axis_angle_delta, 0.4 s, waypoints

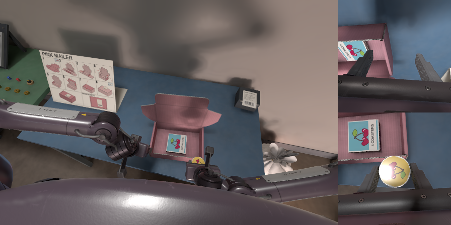R 291 -90 912, 51 1 -86, 1 -100 0, 56. L 331 159 916, 34 -7 -94, 18 98 -1, 79. Base. Head 7 57. Camera 124 10 1544, 53 6 -84, 12 -99 0

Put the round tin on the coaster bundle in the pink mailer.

right position: 6.7 5.1 -0.5; rotation: 0.17 -0.28 -0.95 0.6; gripper: 5.3
left position: 2.6 2.0 2.3; rotation: 0.06 0.01 -1.00 18.3; gripper: 7.4
head: 0.1 0.0
